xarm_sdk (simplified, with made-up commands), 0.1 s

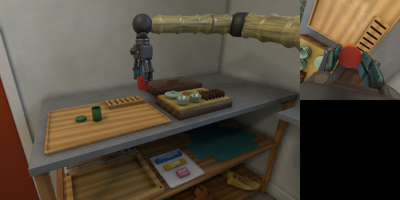R 742 -377 155, 1 0 -100, 91 -41 1, 59. Camera 380 364 349, 38 -86 -36, -92 -40 -1
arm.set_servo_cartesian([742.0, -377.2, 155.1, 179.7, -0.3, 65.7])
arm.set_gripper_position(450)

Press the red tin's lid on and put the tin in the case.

arm.set_servo_cartesian([697.5, -410.1, 158.5, 180.1, -0.1, 65.6])
arm.set_gripper_position(377)
